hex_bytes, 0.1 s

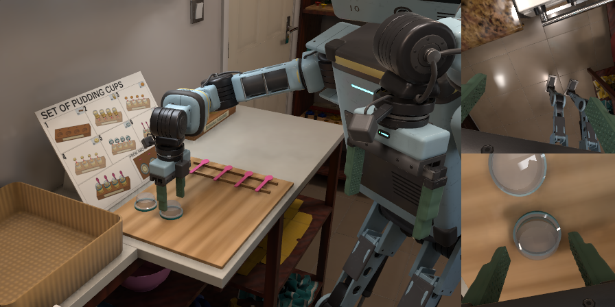R -134 645 1085, 0 100 1, 48 -1 88, 66. L 209 335 557, 0 100 0, -51 0 86, 110. Base. Camera 1560, 1 43 90, 100 -2 0

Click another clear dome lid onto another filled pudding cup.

8027FC850800800800675800800800800800800000800800800
